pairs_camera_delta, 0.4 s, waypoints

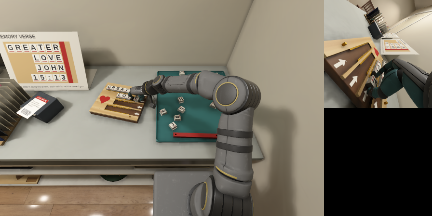R -133 -52 785, -16 35 92, -95 -32 -4, 23, tips 13 15 104, 13 64 105, 6 36 58. Base. Head 0 53. Camera 634, 0 -61 -79

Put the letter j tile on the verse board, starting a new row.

position x=-21 y=-8 z=+1 rotation rx=+1.1 ry=-3.1 rz=+2.4 grip=+1 thumb thumb_x=+0 thumb_y=+0 thumb_z=+0 index index_x=+0 index_y=+0 index_z=+0 middle middle_x=+0 middle_y=+0 middle_z=+3 | base forward=+0 left=+0 turn_left=+0.0
